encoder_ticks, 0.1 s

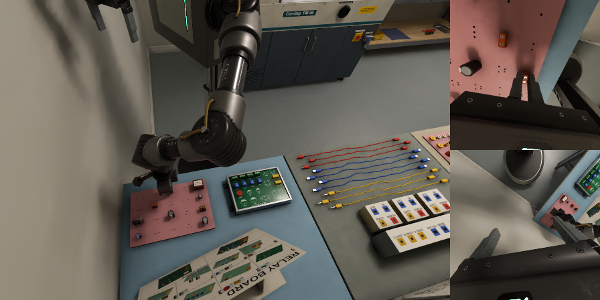R joints 161 -12 -126 107 -15 52 -157, 355 61 513, 0 0 -100, -34 94 0, 110. L joints 71 42 -110 98 -59 -19 -64, 440 309 31, 0 0 -100, -47 -88 0, 12. Torso joints 921. Camera 560 717 813, -43 -42 -80, -74 67 5
3876,1912,618,3260,1883,2637,265,110,2852,2522,795,3167,1379,1834,1321,12,921

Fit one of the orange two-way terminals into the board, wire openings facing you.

3876,1912,618,3260,1883,2637,265,110,2853,2523,795,3169,1378,1834,1322,9,921
